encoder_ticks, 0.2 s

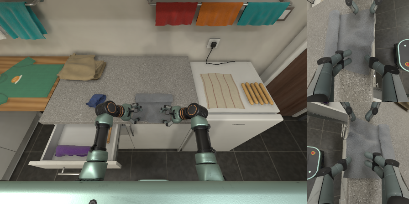R joints 1 -7 92 31 -74 -13, 499 -56 205, 31 59 -75, 92 1 39, 30, tips 0 -23 145, 12 23 146, -12 24 146. L joints 3 -5 92 28 -74 -11, 512 84 205, 34 -53 -78, -92 1 -40, 29, tips 0 24 145, 12 -23 147, -12 -23 146. Torso joints 922. Base. Head 0 56. Camera 124 0 911, 56 0 -83, 0 -100 0
2062,1965,3090,2397,1205,1903,30,0,-23,145,12,23,146,-12,24,146,2077,1990,3094,2371,1207,1922,29,0,24,145,12,-23,147,-12,-23,146,922,0,0,2048,2048,2687

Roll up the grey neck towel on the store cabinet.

2017,1964,3113,2429,1252,1852,30,0,-24,145,12,23,146,-12,23,147,2036,1999,3119,2401,1251,1889,30,0,24,146,12,-22,146,-12,-23,146,922,0,0,2048,2048,2687
